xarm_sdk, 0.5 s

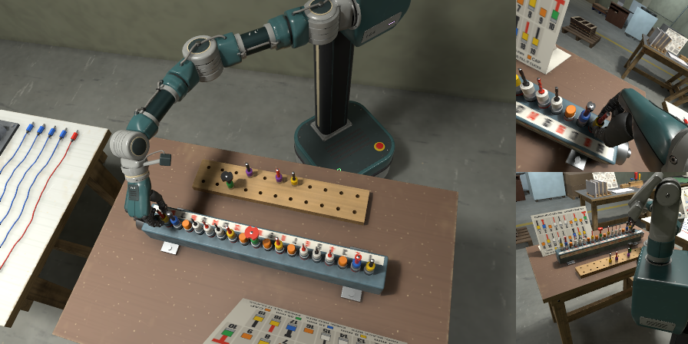R 265 -812 911, 16 17 -97, 70 -71 -1, 6, tips 16 31 124, 16 60 124, 7 45 63, -10 43 56, -22 42 51. Base. Camera 808 -673 1874, -47 13 -87, 49 86 -13
arm.set_servo_cartesian([265.0, -811.7, 911.1, -179.4, -13.3, 44.2])
arm.set_gripper_position(54)
arm.move_thumb(16.0, 31.1, 124.0)
arm.move_index(15.9, 59.5, 124.5)
arm.move_middle(6.8, 44.8, 62.6)
arm.move_ring(-10.5, 43.2, 55.8)
arm.move_little(-22.0, 41.8, 50.7)
base.move(0.0, 0.0, 0.0)

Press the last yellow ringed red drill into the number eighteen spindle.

arm.set_servo_cartesian([265.5, -810.7, 915.0, -179.6, -13.5, 44.2])
arm.set_gripper_position(71)
arm.move_thumb(15.6, 29.4, 123.8)
arm.move_index(15.7, 61.1, 124.4)
arm.move_middle(6.7, 44.9, 62.7)
arm.move_ring(-10.7, 43.5, 55.5)
arm.move_little(-21.5, 41.7, 50.7)
